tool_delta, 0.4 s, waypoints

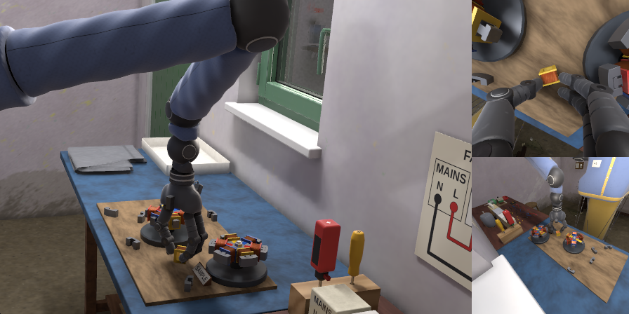R -94 641 1371, 1 100 1, 83 0 -55, 28, tips 0 -25 177, 15 24 178, -15 26 178. Base. Camera 690, 2 27 96, 100 -8 0

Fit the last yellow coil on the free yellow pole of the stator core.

R500500500500500500483t500513495i500489496m500490497 B500500500
